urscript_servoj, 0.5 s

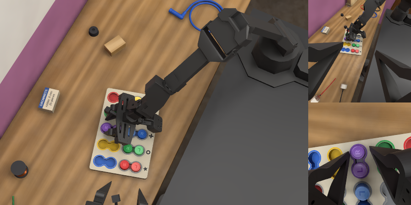R joints 55 40 95 133 -24 73, 420 -62 764, 50 19 -85, 37 -93 1, 41. L joints 48 -23 131 48 29 113, 256 146 1045, 23 -78 -58, -97 -22 -9, 66. Camera 117 366 2234, 13 -35 -93, -90 -43 3
servoj([0.9591, 0.7055, 1.6576, 2.3222, -0.4186, 1.2715]) # right
rq_move(95) # right
servoj([0.8343, -0.3972, 2.2929, 0.8426, 0.4993, 1.9799]) # left
rq_move(0) # left

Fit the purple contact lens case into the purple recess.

servoj([0.9776, 0.6514, 1.6639, 2.4417, -0.4659, 1.1524]) # right
rq_move(96) # right
